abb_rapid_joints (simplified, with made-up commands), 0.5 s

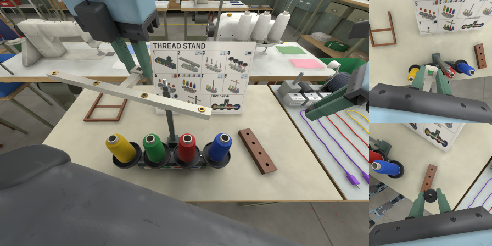R joints 118 50 -58 110 -82 103 -1, 493 -221 1003, 12 23 -97, 88 -47 0, 29. L joints 158 45 -89 117 -65 99 73, 416 183 1083, 17 0 -98, -3 -100 -1, 27. Torso joints 328. Base. Head 17 53. Camera 210 22 1220, 57 17 -80, 29 -96 0
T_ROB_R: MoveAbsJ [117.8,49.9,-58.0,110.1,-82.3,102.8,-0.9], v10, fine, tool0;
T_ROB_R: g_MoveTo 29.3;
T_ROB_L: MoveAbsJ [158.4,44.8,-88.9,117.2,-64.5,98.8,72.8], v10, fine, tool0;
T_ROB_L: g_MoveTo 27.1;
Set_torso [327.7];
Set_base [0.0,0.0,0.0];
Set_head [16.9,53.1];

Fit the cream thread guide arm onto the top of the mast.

T_ROB_R: MoveAbsJ [117.7,50.0,-58.0,110.1,-82.3,102.7,-0.9], v10, fine, tool0;
T_ROB_R: g_MoveTo 14.2;
T_ROB_L: MoveAbsJ [159.2,33.5,-89.1,111.1,-63.3,100.2,98.6], v150, fine, tool0;
T_ROB_L: g_MoveTo 10.5;
Set_base [0.0,-0.1,0.0];
